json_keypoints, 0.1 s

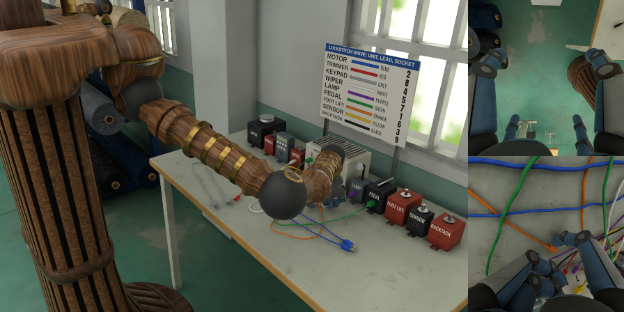R 657 -417 822, 29 30 -91, 63 65 42, 0, tips 0 33 124, 28 0 175, -1 -29 69, -28 0 175. L 400 649 1162, 0 0 -100, 67 -74 0, 195, tips 0 110 179, 110 0 179, 0 -110 179, -110 0 179. Base. Camera -351 -1149 1640, 57 69 -45, 77 -64 -2
{"right": {"points": [621.9, -453.1, 930.8, 650.7, -423.8, 817.6, 663.3, -410.7, 826.0], "thumb": [0.0, 32.9, 124.5], "index": [28.4, 0.1, 175.4], "middle": [-0.7, -28.8, 68.6], "ring": [-28.4, 0.0, 175.5]}, "left": {"points": [399.4, 649.8, 1282.0, 471.8, 569.5, 1162.4, 327.2, 729.1, 1161.6], "thumb": [0.0, 109.7, 178.8], "index": [109.8, 0.0, 178.8], "middle": [0.0, -109.7, 178.9], "ring": [-109.8, 0.0, 178.8]}, "base": [0.0, 0.0, 0.000]}

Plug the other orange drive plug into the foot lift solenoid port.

{"right": {"points": [624.5, -449.7, 917.7, 653.1, -420.8, 804.4, 665.7, -407.7, 812.6], "thumb": [0.0, 33.5, 123.0], "index": [11.2, 0.2, 166.0], "middle": [0.6, -25.8, 59.1], "ring": [-11.1, 0.0, 166.2]}, "left": {"points": [399.3, 649.8, 1282.1, 471.7, 569.4, 1162.5, 327.1, 729.1, 1161.6]}, "base": [-0.1, 0.0, 0.000]}
